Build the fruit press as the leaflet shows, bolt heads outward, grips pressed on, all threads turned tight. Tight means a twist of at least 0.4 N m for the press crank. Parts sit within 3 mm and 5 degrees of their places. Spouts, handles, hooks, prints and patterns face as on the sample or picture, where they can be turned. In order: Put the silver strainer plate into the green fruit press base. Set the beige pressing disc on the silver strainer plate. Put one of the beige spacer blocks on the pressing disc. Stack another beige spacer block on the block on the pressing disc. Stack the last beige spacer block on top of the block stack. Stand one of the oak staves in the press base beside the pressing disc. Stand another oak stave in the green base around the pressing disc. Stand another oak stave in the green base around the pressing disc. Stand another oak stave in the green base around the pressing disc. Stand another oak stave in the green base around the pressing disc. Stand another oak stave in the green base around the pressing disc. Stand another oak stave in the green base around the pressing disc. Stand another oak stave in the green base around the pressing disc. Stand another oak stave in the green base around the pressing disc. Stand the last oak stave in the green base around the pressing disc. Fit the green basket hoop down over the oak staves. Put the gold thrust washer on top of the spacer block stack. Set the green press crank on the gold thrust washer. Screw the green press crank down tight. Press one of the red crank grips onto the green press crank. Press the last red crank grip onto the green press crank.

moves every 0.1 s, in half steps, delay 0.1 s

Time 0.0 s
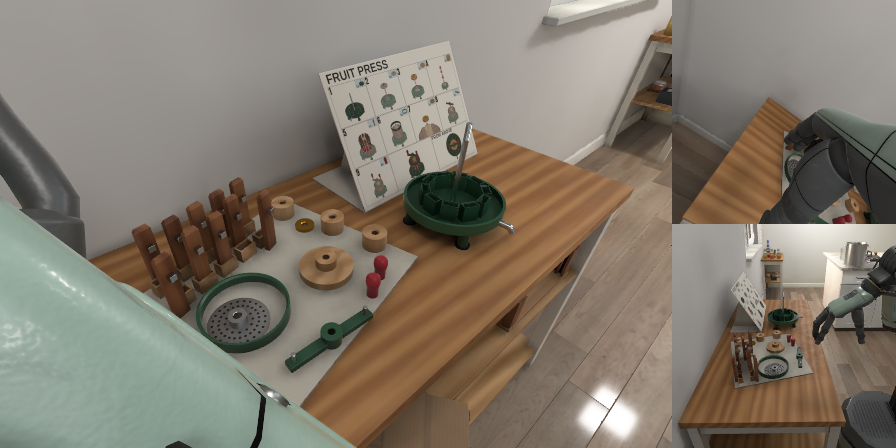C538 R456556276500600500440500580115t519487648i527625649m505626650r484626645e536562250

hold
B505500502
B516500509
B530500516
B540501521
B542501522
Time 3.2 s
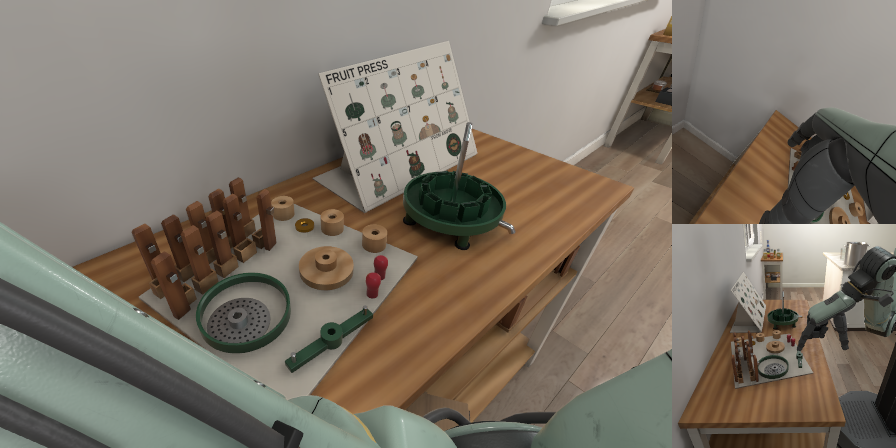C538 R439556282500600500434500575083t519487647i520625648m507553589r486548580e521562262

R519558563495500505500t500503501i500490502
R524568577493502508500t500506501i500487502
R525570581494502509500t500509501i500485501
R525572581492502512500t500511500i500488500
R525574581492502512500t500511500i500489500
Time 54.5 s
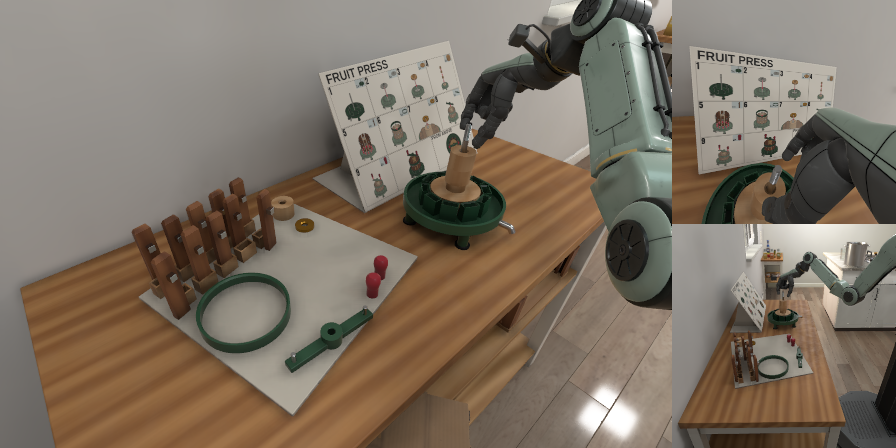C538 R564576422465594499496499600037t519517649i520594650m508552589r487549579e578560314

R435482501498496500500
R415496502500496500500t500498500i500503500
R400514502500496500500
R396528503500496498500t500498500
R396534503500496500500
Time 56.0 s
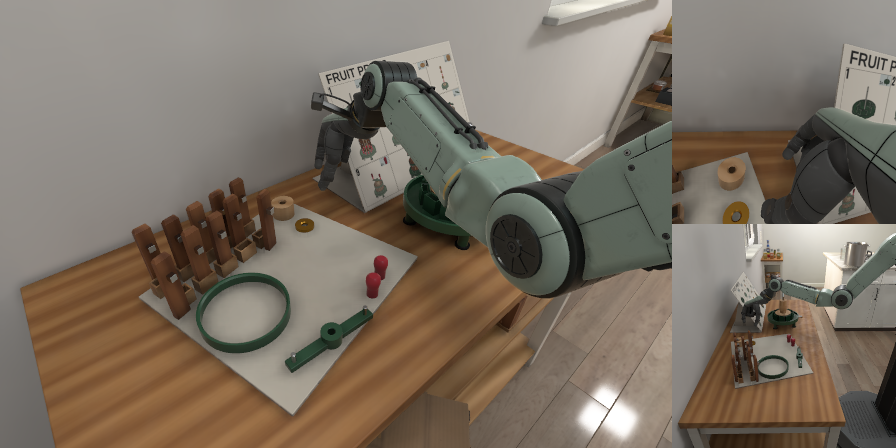C538 R488602424466594495485500599041t519515649i520597650m508552589r487549579e549556317

R416550501500498502500
R429542503
R447530503502500500500
R474516501
R494504501
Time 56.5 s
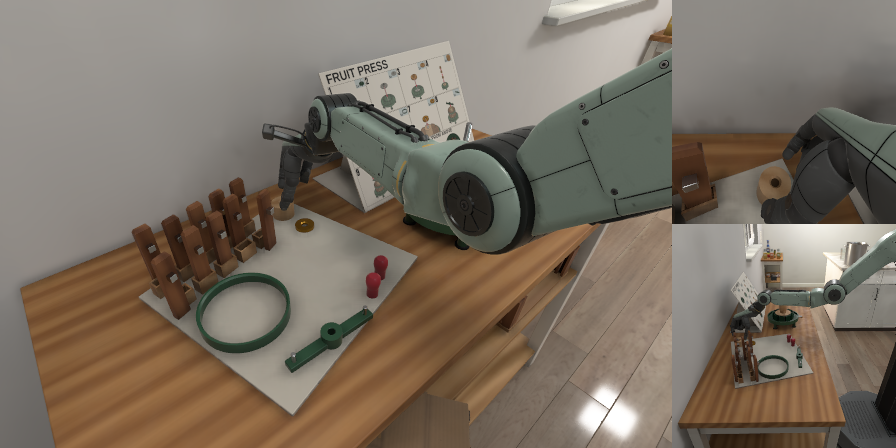C538 R469614424467594494483500599041t519515649i520597650m508552589r487549579e538548323

hold
hold
hold
R500508500500500502500
R500518500t500502500i500498500
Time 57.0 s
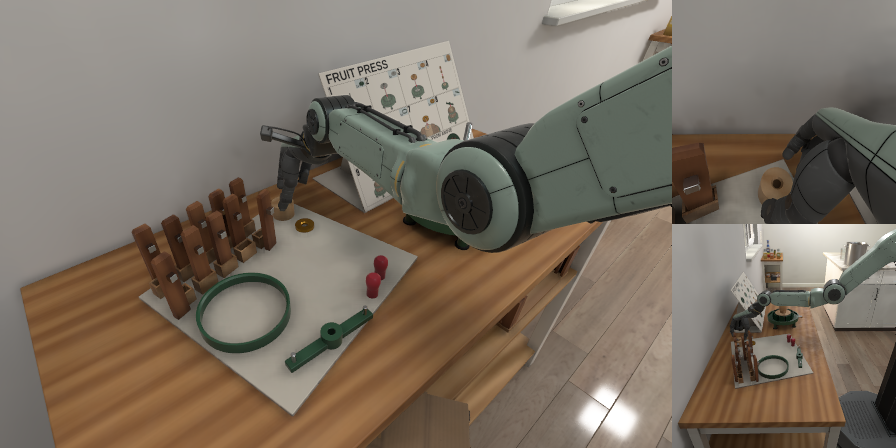C538 R468614424466594495484499599041t519515649i520597650m508552589r487549579e538548323

R502526500t500505500i500495500
R500530500
R500524500t500505500i500495500
R500512500t500504500i500495500
R500504502i500495500
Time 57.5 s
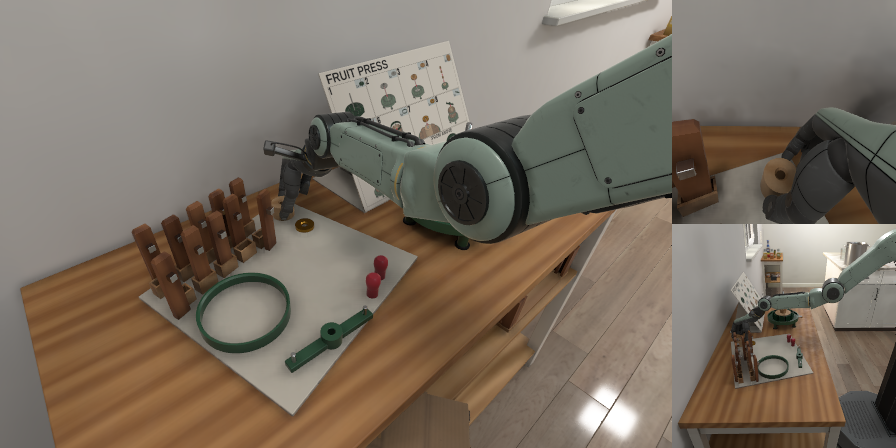C538 R469621424466594495484500599033t519520649i520592650m508552589r487549579e537546325

Rt500503500i500495500
Rt500504500i500495500
Rt500503500i500497500
Rt501510498i501490498m500500498r500500498
Rt501517497i502483496m500500496r500500496
Rt501518496i502482495
Rt501520496i502481495m500500496r500500496
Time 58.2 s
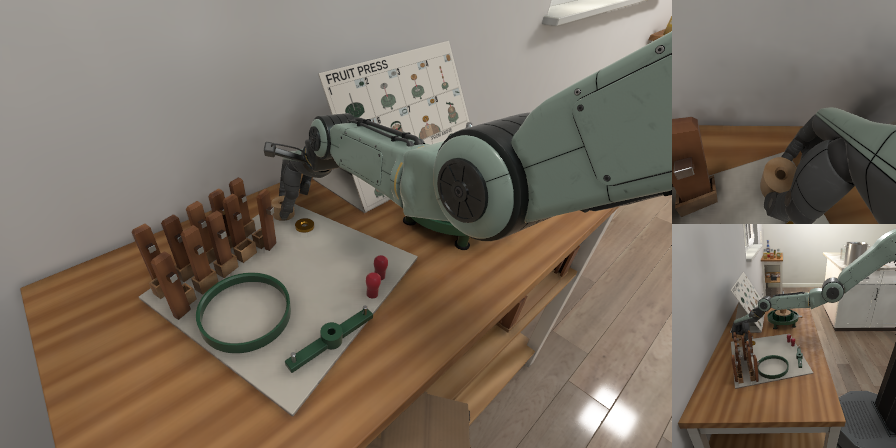C538 R469621424466594495484499599027t519523648i520586650m508552586r487549577e537546325

R500496500i503481496m500500496r500500497
R500488500m500500496r500500497
R504476499t502520496m500500496r500501497
R524460499
R549446498i502481496m500500496r500501497
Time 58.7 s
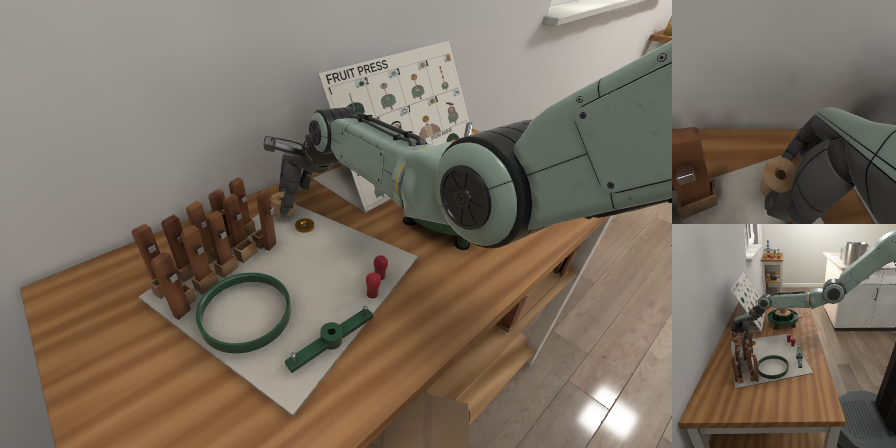C538 R469617424466594495484499599027t519524648i520586650m508553580r487549572e538547324

R567438496500502500500
R577432498m500501497r500501497
R584432499500502498500
R585432498500504498500
R587434496498504498500m500501499r500501499
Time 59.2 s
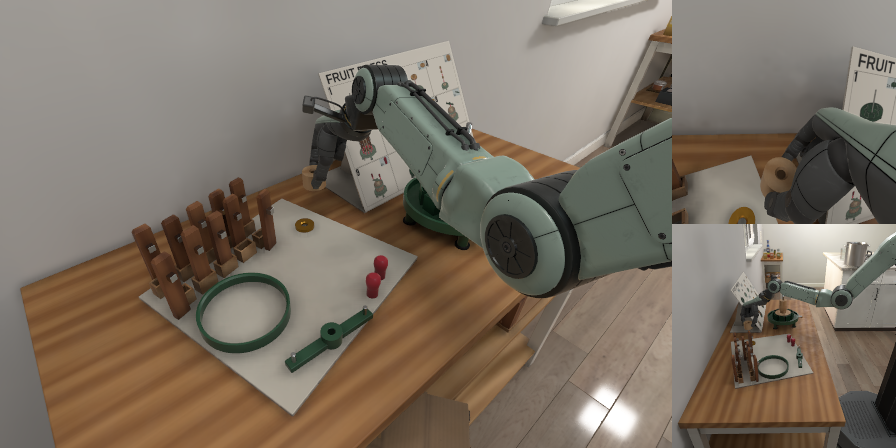C538 R489600424466594497486498599027t519524648i519586650m508553576r487551568e548556317

R589434498498502498500
R589434498498502498500
R587434498500504498500
R589434498499504496500
R589434498
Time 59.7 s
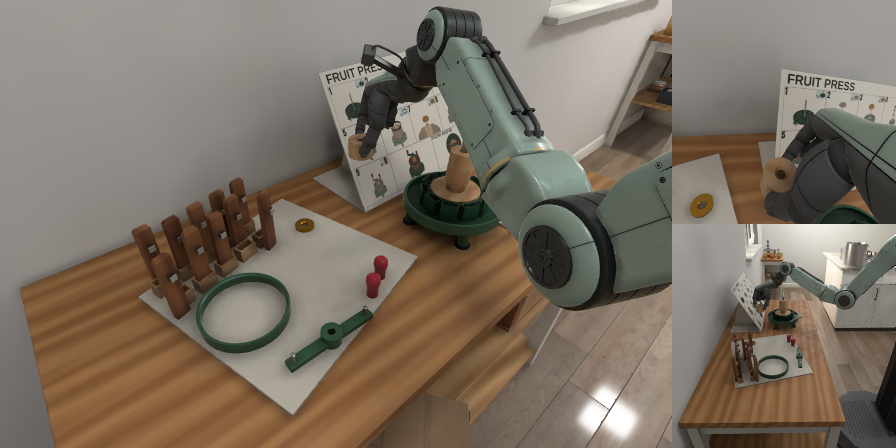C538 R514581423467594498490498599027t519524648i519586650m508554576r487552567e557559315

R592434499498502498500
R594438499498504498500
R596442498498504500500
R598448498498504500500
R600460498500504500500
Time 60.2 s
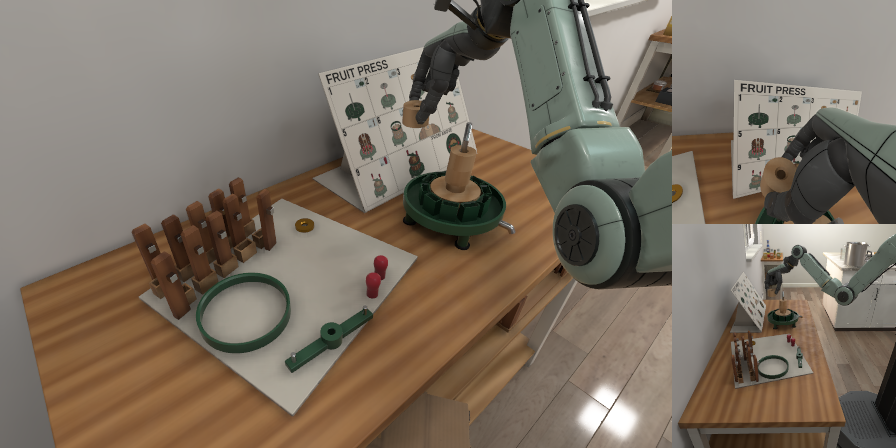C538 R539565422467595499493499600027t519524648i519586650m508554576r487552567e567558319

R600476498500504500500
R585500498498504502500
R567520500
R539520500500500502500
hold
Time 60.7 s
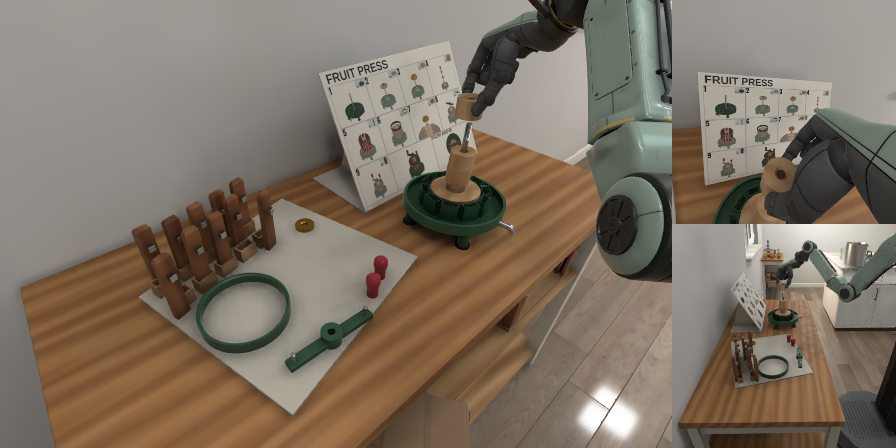C538 R562563421466594499496499600027t519524648i519586650m508554576r487552567e577557320

hold
hold
R498504500
R498508500498500500500
R500510498
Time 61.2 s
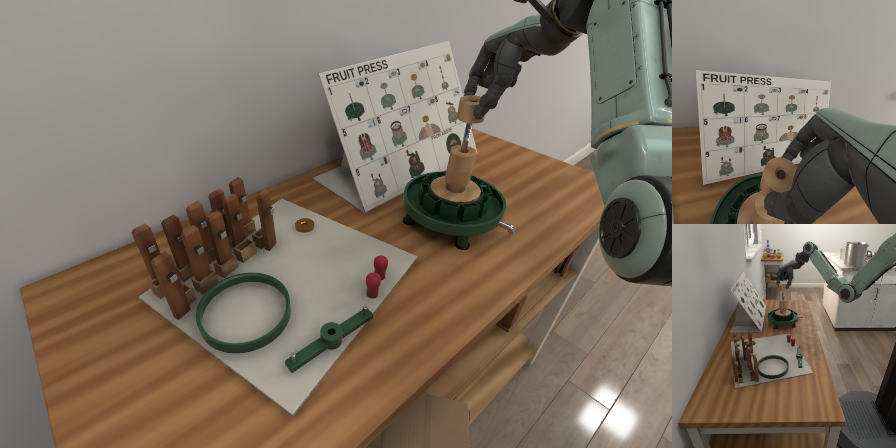C538 R562564421466594500496499600027t519524648i519586650m508554576r487552567e578558319

R500510498
R500514500
R500520500
R500532500
R500542500
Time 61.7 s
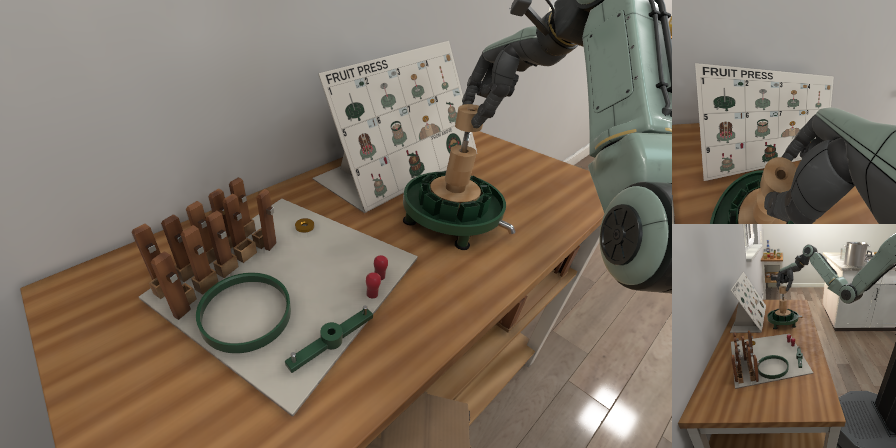C538 R562569421465594499496500600027t519524648i519586650m508554576r487552567e578558318

R500548498
R500548498
R500534500
R500520500
hold
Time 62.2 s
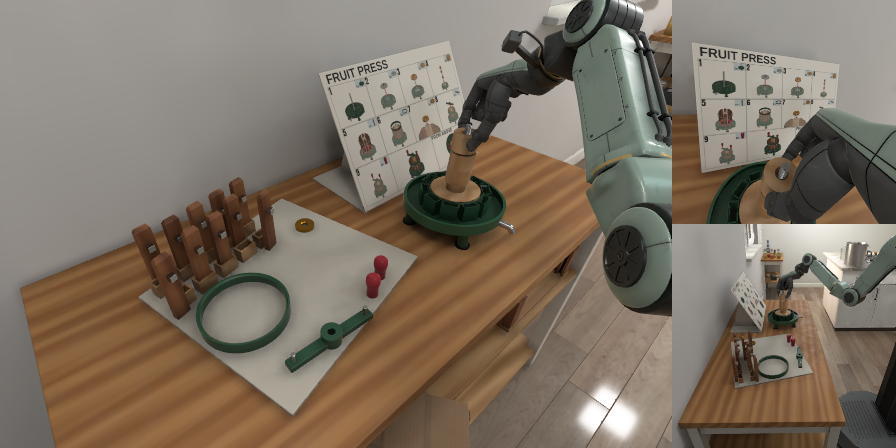C538 R562580421465594499496500600027t519524648i519586650m508554576r487552567e577561313

hold
R500502500
hold
Rt500515497i502485497
R500500500t500505499i501495499
R498498500t500499500i500501500
hold
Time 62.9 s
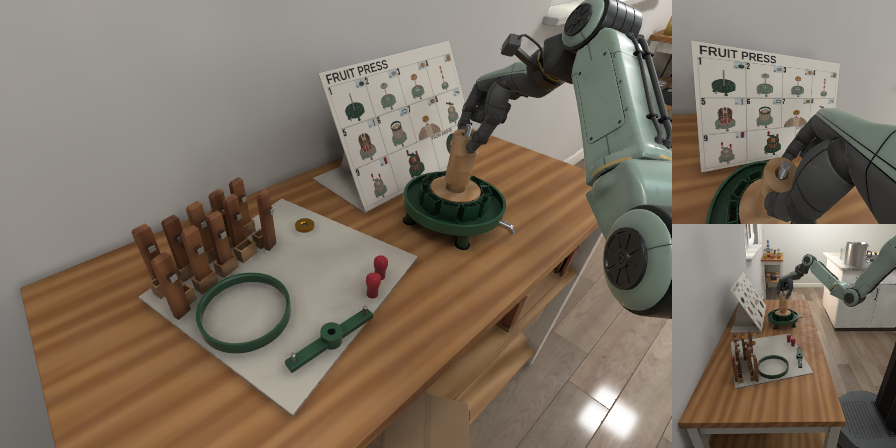C538 R562580421465594499496500600028t519523648i519586650m508554576r487552567e577561313

Ri500501500
Rt500499500
Rt500497500i500503500
Rt501494500i500507500m500499504r500499503
Rt501496500i500506500m500498508r500499506
Rt500499500i500503500m500498509r500499507
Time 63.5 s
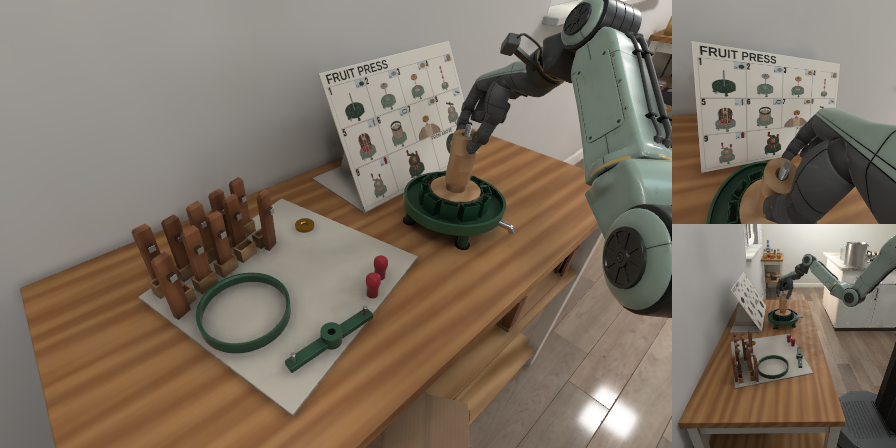C538 R562580421465594499496500600036t519518648i519593650m508554577r487551569e577561313

R502498500m500499509r500499507
R500490500t500501500r500499506
R500480498m500501504r500498505
R500470498r500499503
R491466498500502498500
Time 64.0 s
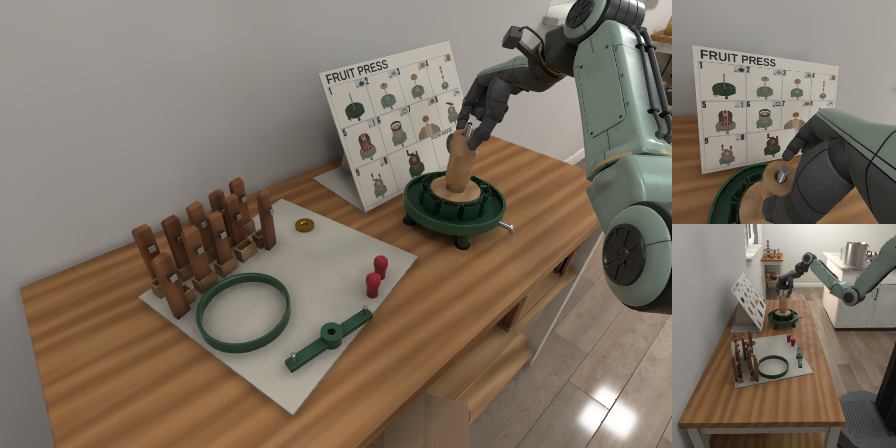C538 R562577421465594499496500600036t519518648i519594650m508552588r487549579e577561314

R461472492499504496500
R431482484500508492500
R407492475501512487500
R393500469501514485500
R390504470501514485500
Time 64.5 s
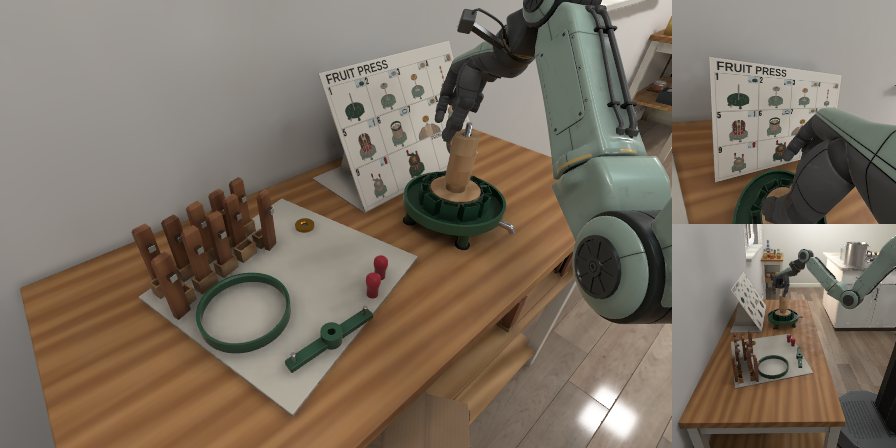C538 R546572417473596502504499600037t519518648i519594650m508553589r487549580e570562312

R390508470499516484500t500502500i500498500
R391512470498518482500t500506500i500494500
R390516470498518482500t500509500i500491500
R390518470498518480500t500511500i501490500
R391518470498520480500t500503500i500496500
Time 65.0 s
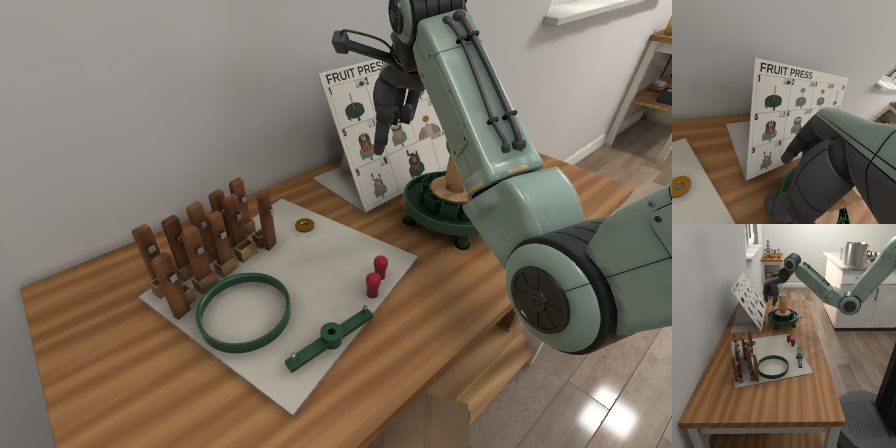C538 R516575409489599504520498598027t520524648i519588650m508553589r487549580e553563308

R392520472496520480500t500498500
R392520472496518482500t500499500i500498500
R394522473496518482500t500503500
R401524476495516485500
R410524478496512489500t500504499i500496499
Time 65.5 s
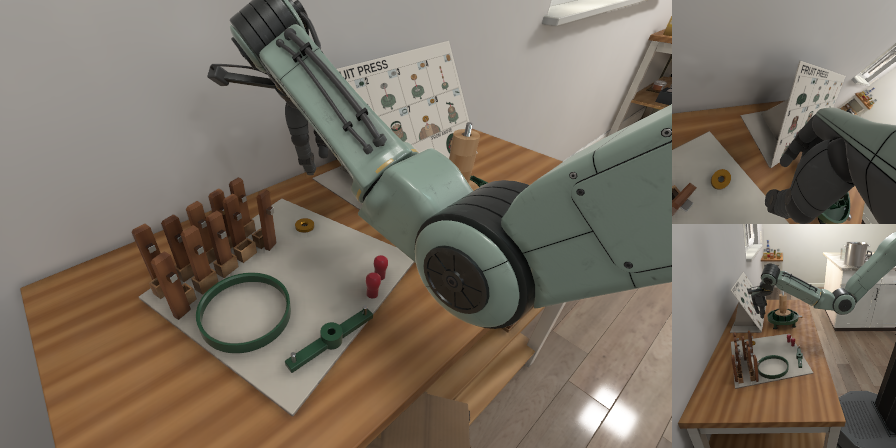C538 R487581401508600501538496592021t520528649i520583650m508553589r487549580e531555309

R419524482496510491500t501510498i502488498m500500497r500500497
R427522485496510491500t499500500i500499500m499500501r500500501
R436522487496508493500t500505499i500495499m500500499r500500499
R445522489499506496500t500496501i499507501m500500502r500500502
R468514494500502498500t500498501
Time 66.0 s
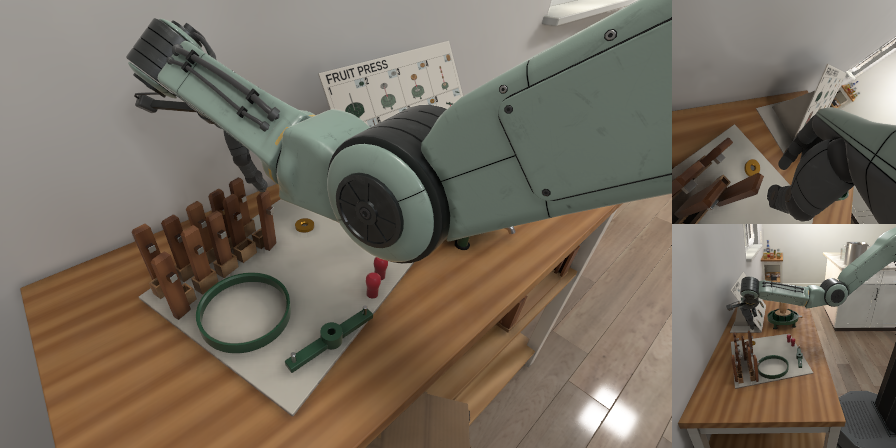C538 R467588396517598496546495589012t520534648i521577649m508553588r487549579e513540313

R491504498
hold
hold
R500508502500500502500
R500518500
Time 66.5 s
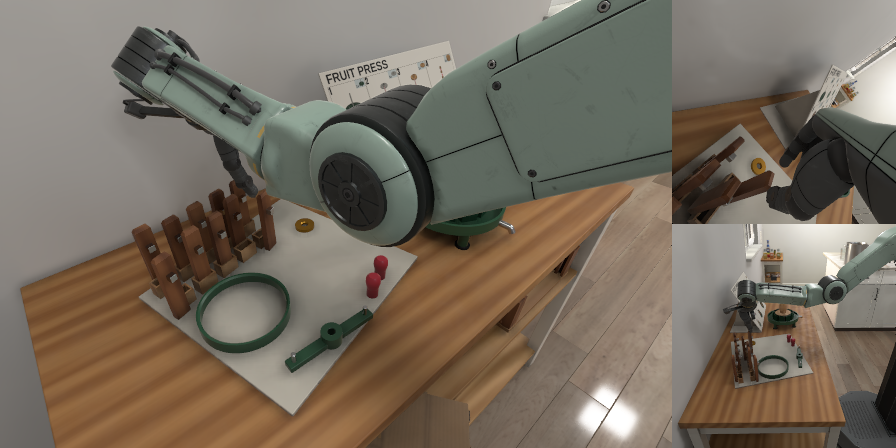C538 R464589396517598496547495588018t520531649i520582650m508553589r487549580e509537314

R502526500
R502530500500500502500t500503500i500499500
R502524500t500506500i500496500
R500514500
Rt500505500i500496500
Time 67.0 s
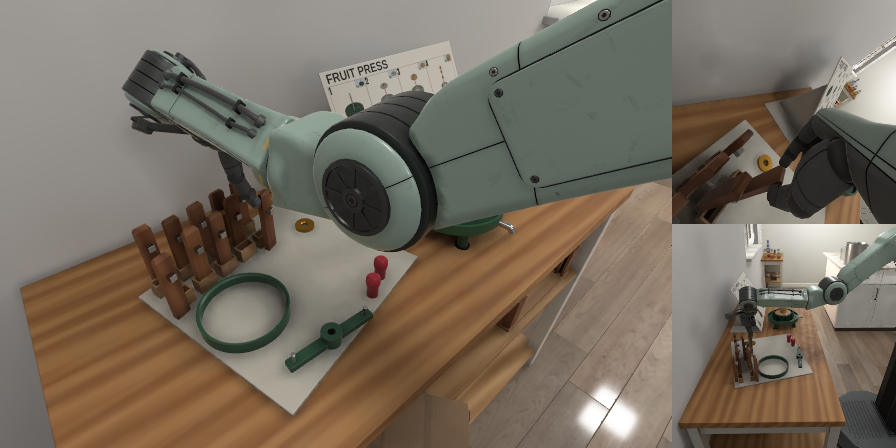C538 R464596396516599496547496588013t520534649i520580650m508553589r487549580e510538313

Rt500499500i499500500
Rt501506498i501494498m500500499r500500499
Rt501513496i502487496m500499496r500500496
Rt502519494i503482494
R500500500m500500496r500500496
Rt501517495m500500496r500500497
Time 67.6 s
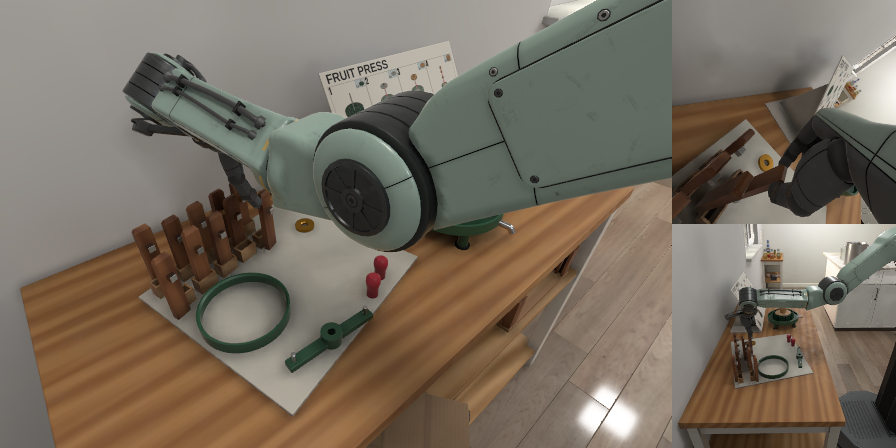C538 R464596396516599496547496588009t520537648i521577649m508552586r487549577e510538313

Ri502484495m500500496r500500497
Rm500500496r500500497
Rm500500496r500501497
hold
Rm500500496r500501497
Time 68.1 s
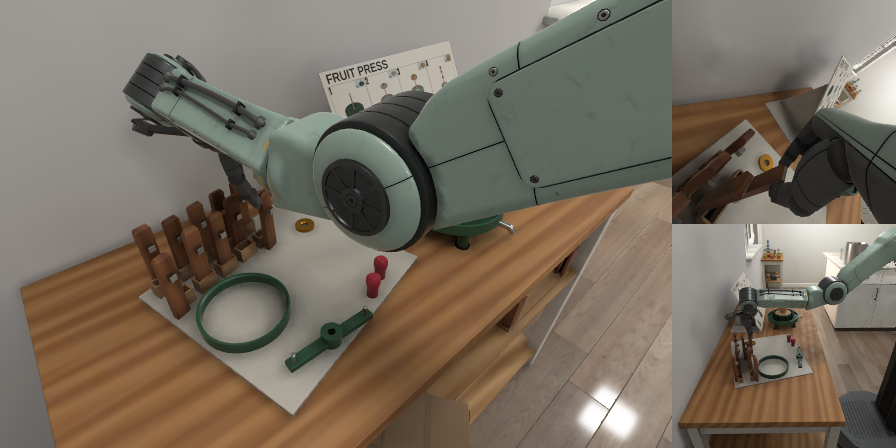C538 R464596396516599496547495588009t520537648i521577649m508553580r487549572e510537313

hold
Rt502517495m500501498r500501497
hold
hold
Rm500501499r499501499
hold
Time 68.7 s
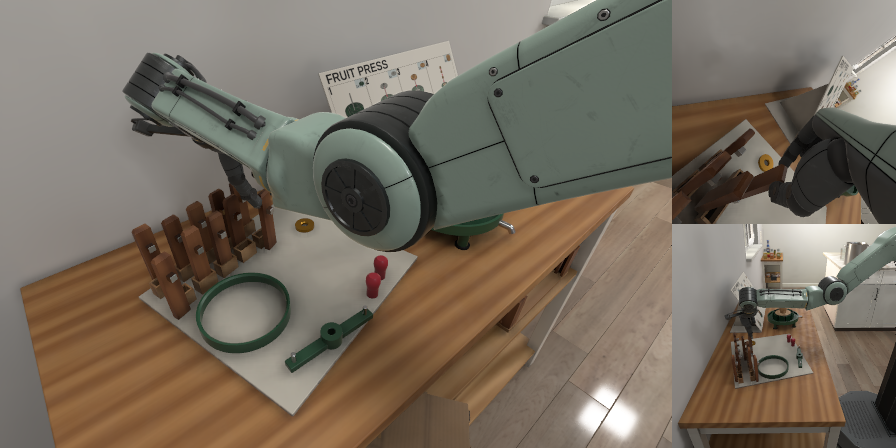C538 R464596396516599496547495588009t520537648i521577649m508554576r486551568e510537313

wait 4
R500488500
R506476501
R531470500498500498500
R559468500498498498500
R580468502498496498500
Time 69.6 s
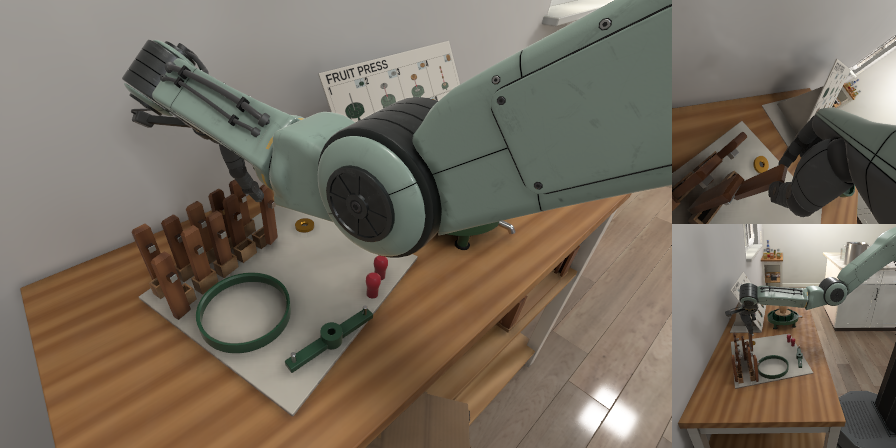C538 R467592396517599496547496588009t520537648i521577649m508554576r486551567e512540313

R593468503498496498500
R601470503497494496500
R605472503497494495500
R605474503497494495500
R605474503497492496500
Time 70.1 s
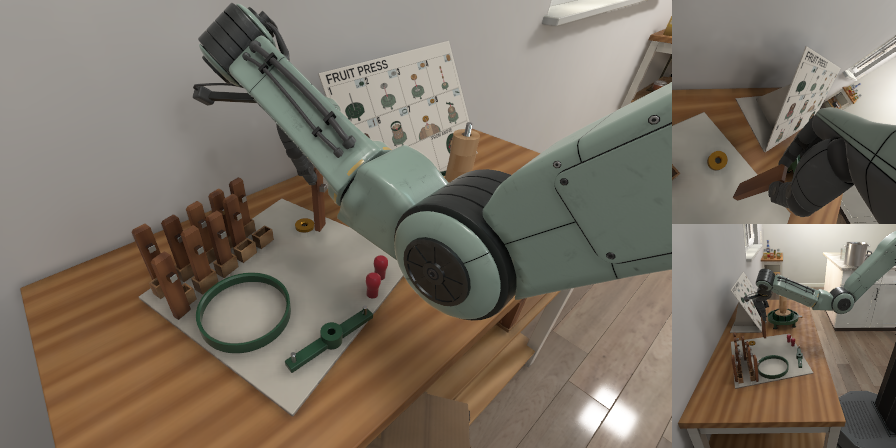C538 R492583396518598495542497591009t520537648i521577649m508554576r486551567e528553309

R607476502497492496500
R607478504497492495500
R608480506497492495500
R608480506499492496500
R606480509499490496500
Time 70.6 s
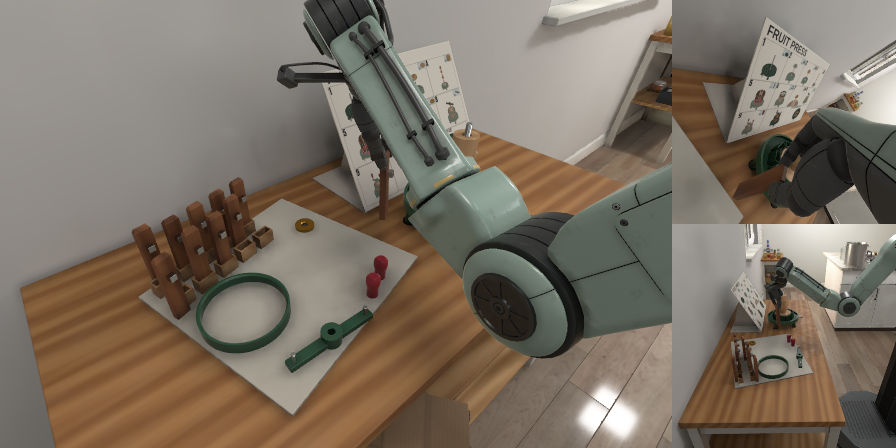C538 R522577397522597494535498594009t520537648i521577649m508554576r486551567e543561306

R606480510499490496500
R607484514500490498500
R606486521500490498500
R604488529500492500500
R600490540502492502500
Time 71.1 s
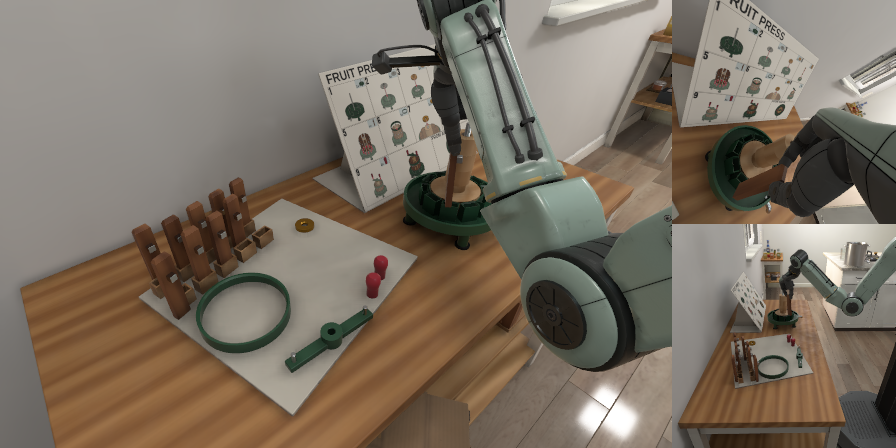C538 R552572400524597496525498597009t520537648i521577649m508554576r486551567e557565305

R590496549503490504500
R575504558505490505500
R553510560506492507500
R532514557506494507500
R514512538
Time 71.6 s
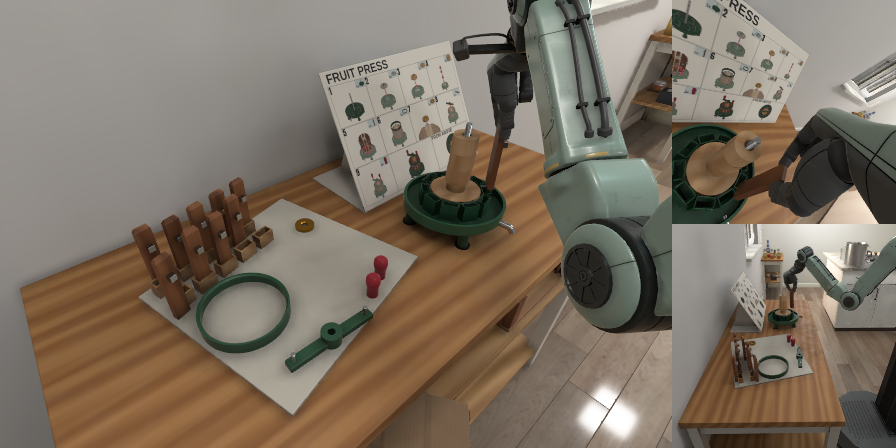C538 R575572415519598500517497599009t520537648i521577649m508554576r486551567e567562312

R501506514502498502500
R496500501
R498500498502500500500
hold
hold
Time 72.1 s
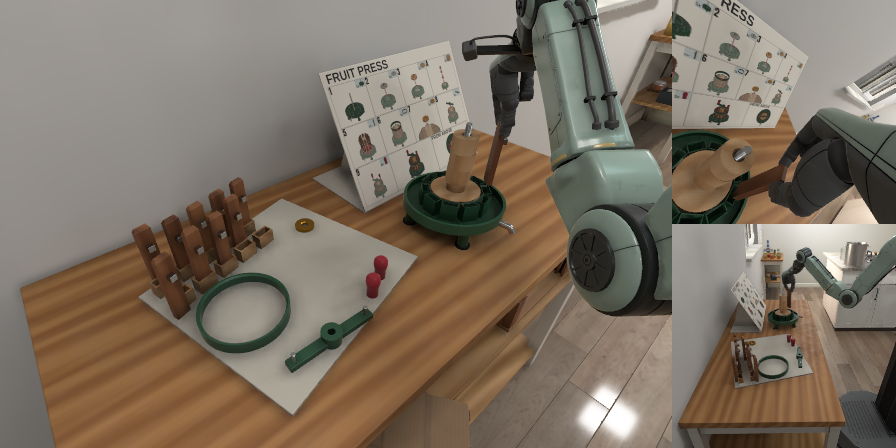C538 R577573419518598502515495599009t520537648i521577649m508554576r486551567e569561314

R500504500500500502500
R502510498500498502500
R502514498500498502500
R502516498
R500518500
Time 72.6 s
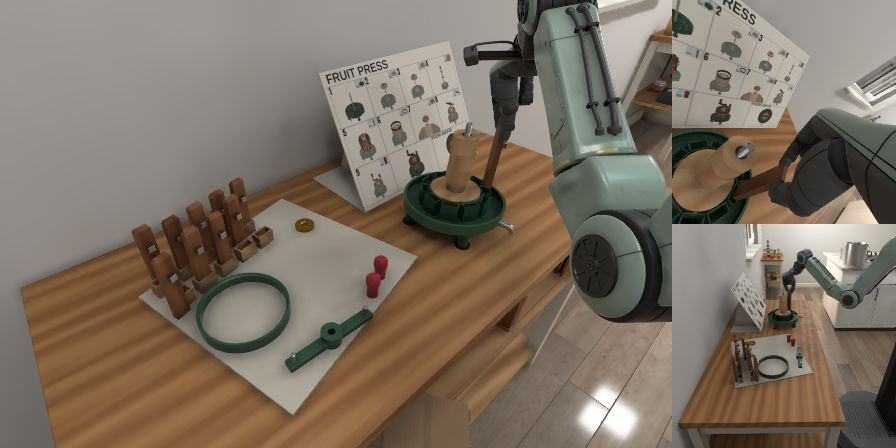C538 R577575419517599502514495599009t520537648i521577649m508554576r486551567e569562313

R500520500
R500524500
R500526498
R500526500
R500526500
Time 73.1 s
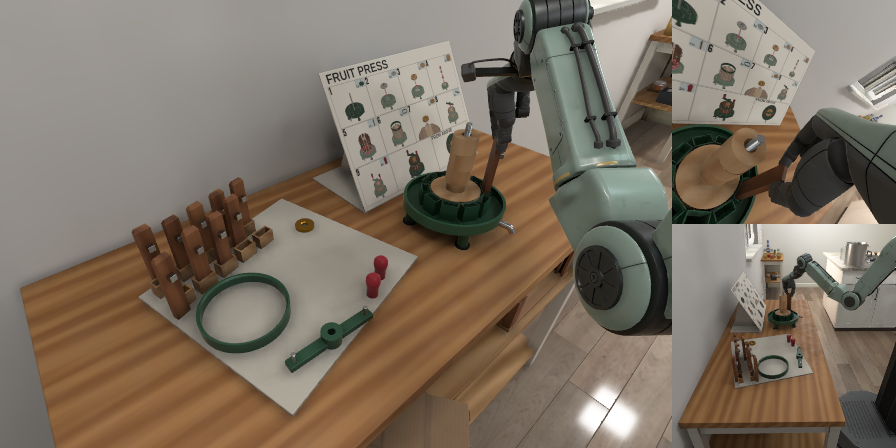C538 R577582419516599502514495599009t520537648i521577649m508554576r486551567e570563310

R500522500
R500516500
hold
hold
hold
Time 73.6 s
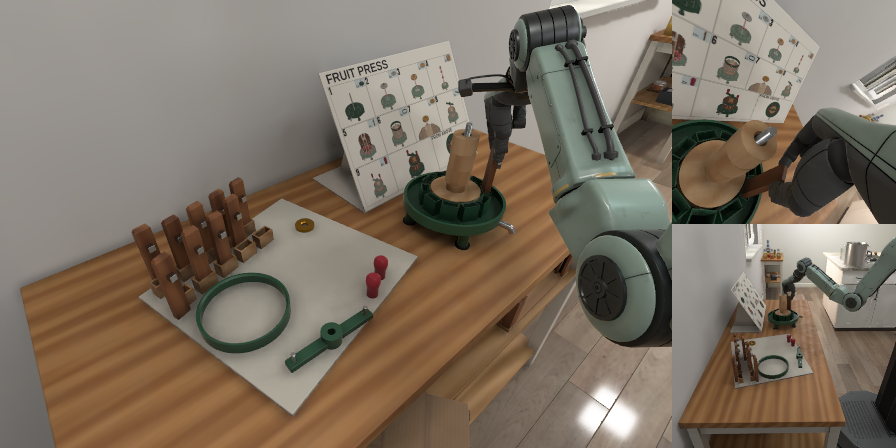C538 R577586419516599502514495599009t520537648i521577649m508554576r486551567e570564308

Rt502515496i502486497
R500500500t501506499i501494499
Rt500499500i500500499
R500500500i500500499
Rt500499500i500501500
hold
R500498500
R500492500
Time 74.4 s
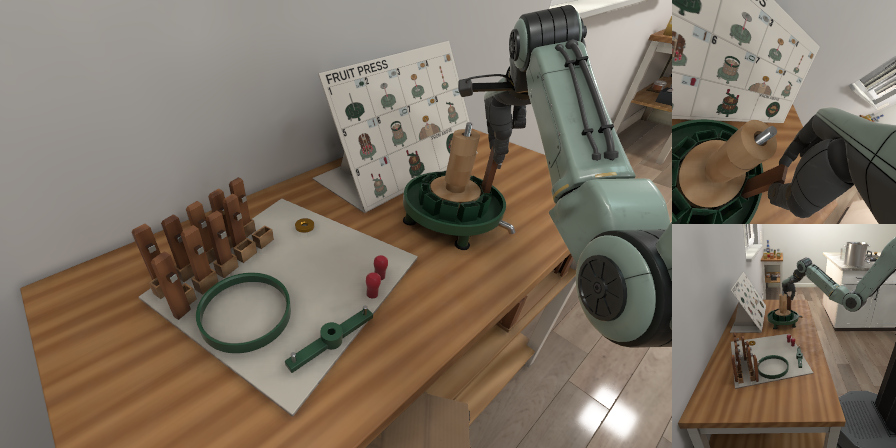C538 R577586419516599502514495599013t519535648i520580650m508554576r486551567e570564308

R500482500
R500472500
R496460499t500500499
R476444503500502500500
R454434505500506502500
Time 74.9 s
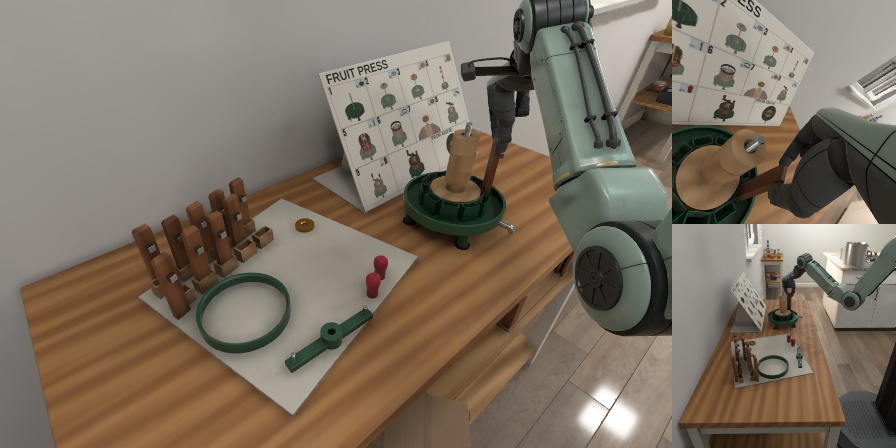C538 R576579419516599502514495599013t520535648i520580650m508554576r486551567e569563310

R431434504501508504500
R415442502501508504500t500497501i500501500m500499506r500498505
R403456496501510504500m500499507r501497507
R396472489501512506500t500496501i500502500m500500507r501497508
R394490481501512506500m500500503r501499507
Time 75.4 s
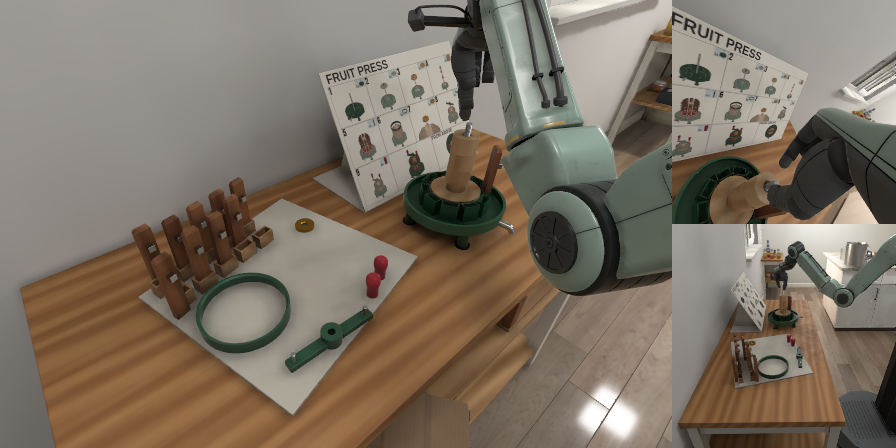C538 R554564419513599503523494597015t519533648i520580650m509553581r486549573e560558318

R393502477499512506500m500498505r500500505
R395510475499512506500m499498505
R397514475501512506500r500500502
R398518472502512508500m500500503
R398522470502514508500i499500500m500501502
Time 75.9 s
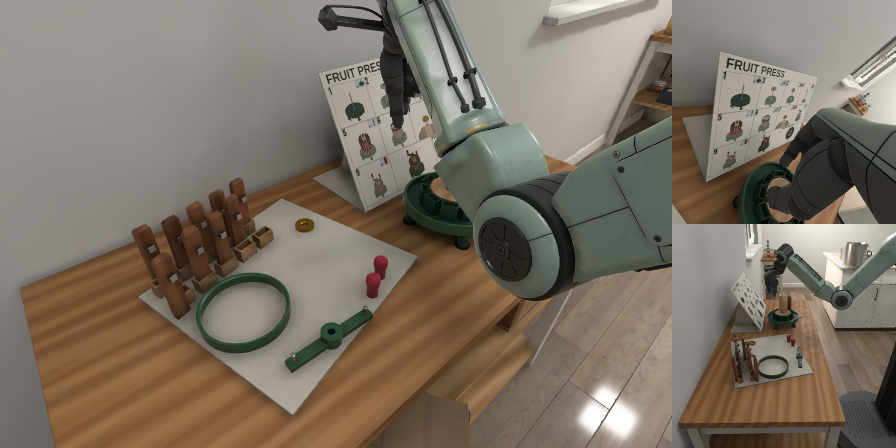C538 R524565413508600503535495594016t519531649i521582650m508551587r487548579e546556317

R397526468502514508500
R397526468502512508500
R400526470502512508500
R400528470502512508500
R402530469501512506500
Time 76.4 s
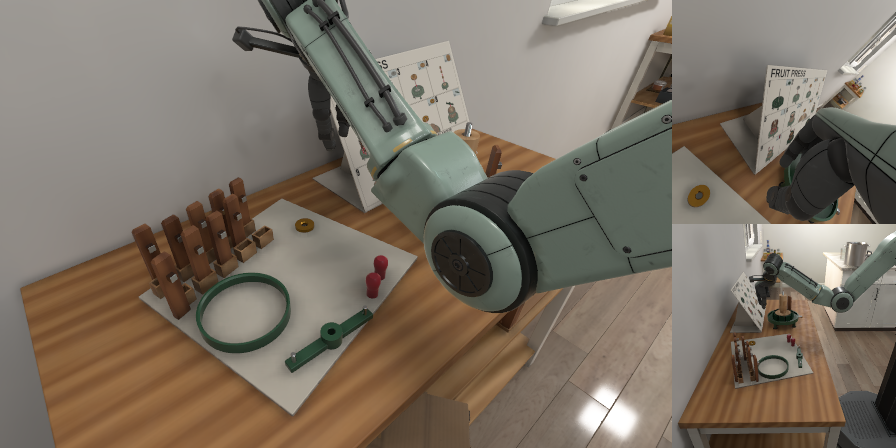C538 R496573405501600504547496588017t519531649i520582650m508552589r487548580e534554312

R402530469501512506500
R400530470503512505500
R400532470503510505500
R402534471501510506500
R402536473501508506500
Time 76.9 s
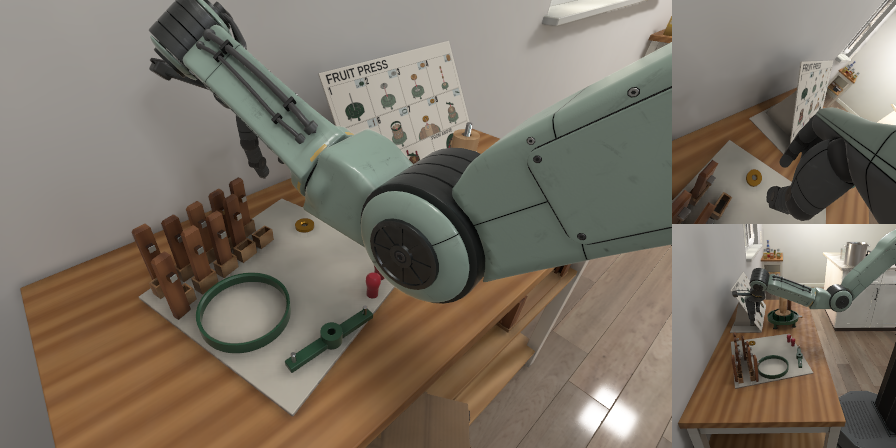C538 R468581397497600506557496582017t519531649i520582650m508552589r487548580e519547310

R414536477503506505500
R431532482503504504500
R461518490
hold
hold
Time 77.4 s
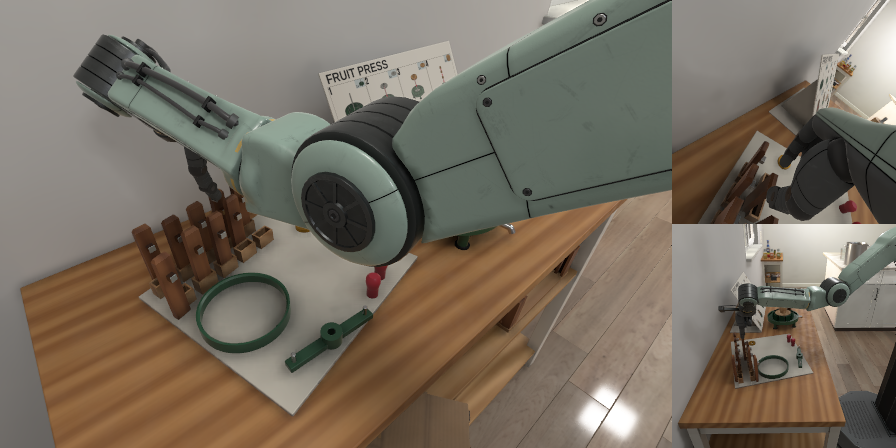C538 R450589392496600508561496579017t519531649i520582650m508552589r487548580e507537309

hold
R500500500
hold
R498500500
hold
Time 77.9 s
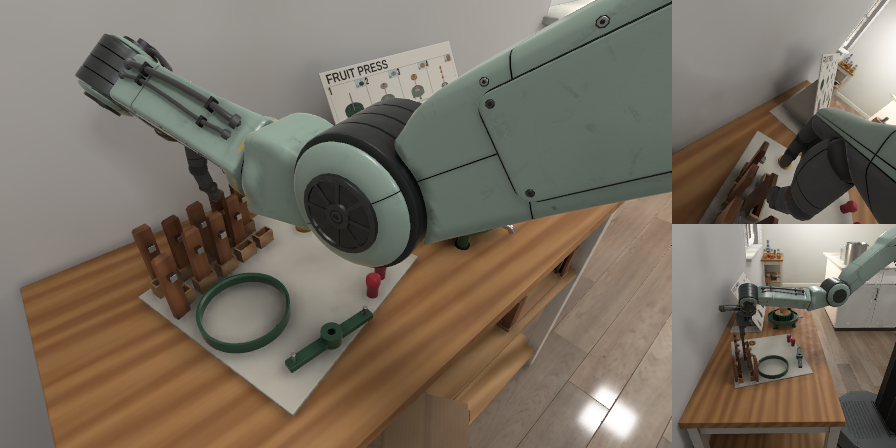C538 R450589392495600508561497580017t519531649i520582650m508552589r487548580e507538309

hold
R500500500
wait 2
R500508500500502500500
R502518500498502502500
R502526498
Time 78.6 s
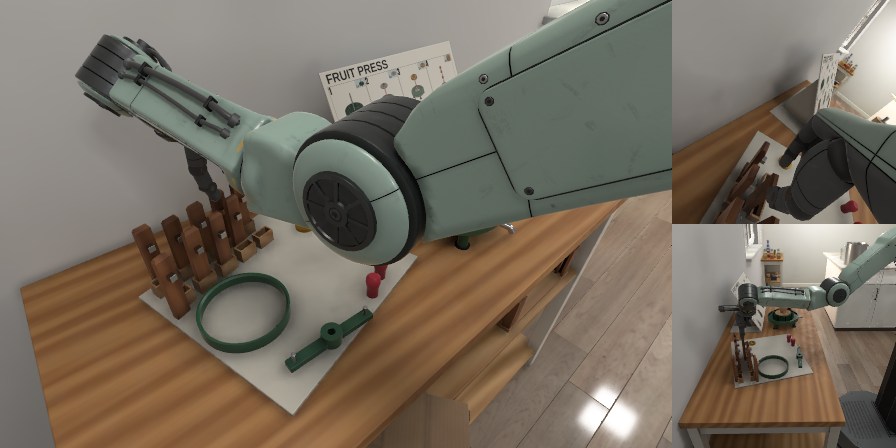C538 R450590392495600508561497579017t519531649i520582650m508552589r487548580e507537310

R502530500500500500500t500502500
R500524500t500505500i500496500
R500514500
Rt500504500
Rt500504500i501496500
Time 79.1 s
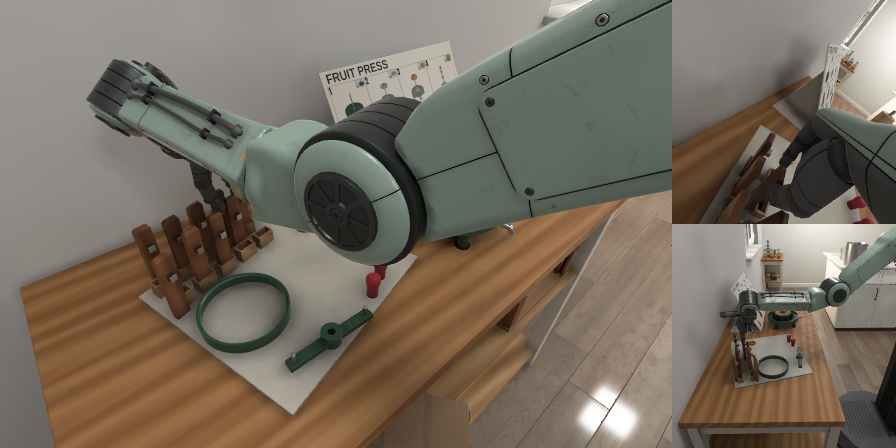C538 R450596392494600507561498579012t520535649i520580650m508552589r487548580e507537310

R500500500t500502499i500497499
Rt501509497i502490497m500500498r500501497
Rt501516495i502484495m500500496r500500496
Rt502518495i503483495
Rm500500496r500500497
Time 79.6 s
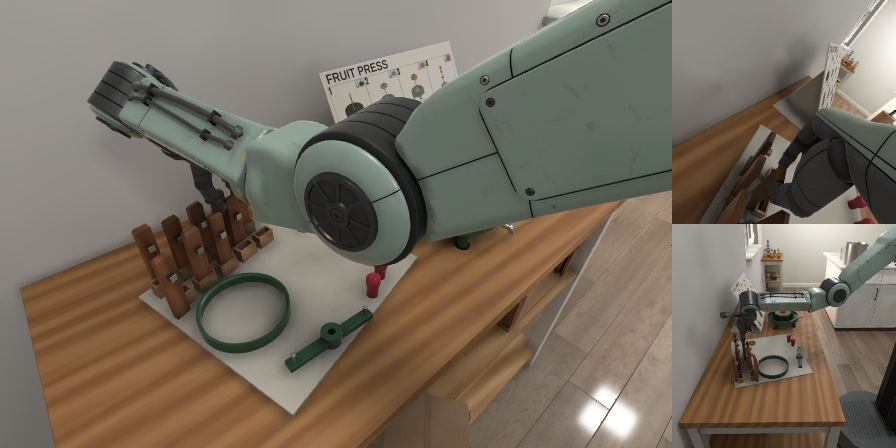C538 R450596392494600507561498579009t520536648i521577649m508552587r487549577e507537310

Rm500500496r500500497
Rm500500496r500500497
Rm500500496r500500497
Rm500500496r500501497
R502498500
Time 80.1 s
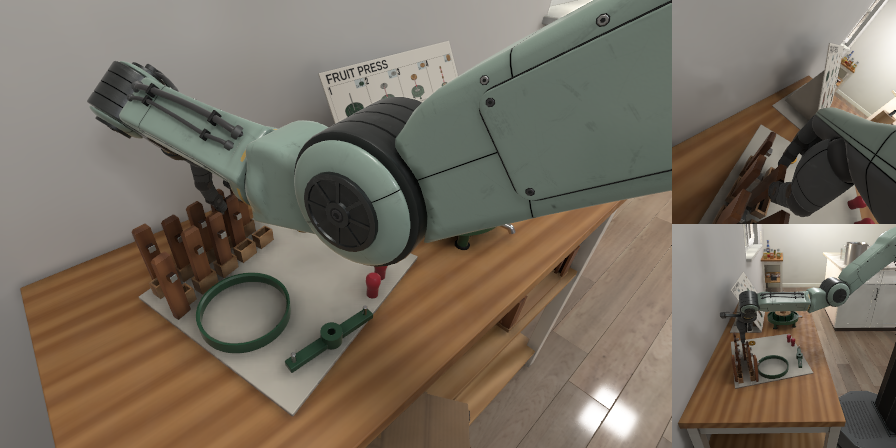C538 R450596392494600507561498579009t520537648i521577649m508552581r487549573e507537310

Rm500500497r500501497
hold
Rm500501498r500501498
hold
R500492500m500502499r499502499
R500480500
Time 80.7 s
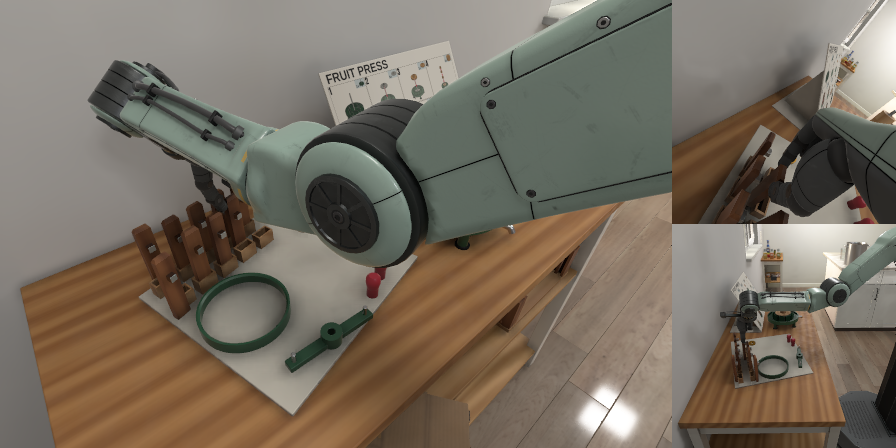C538 R450596392494600507561498579009t520537648i521577649m508553576r487550568e507538309

R500462500
R500442500
R511434502500494500500
R527440504500482498500
R542448507498474498500
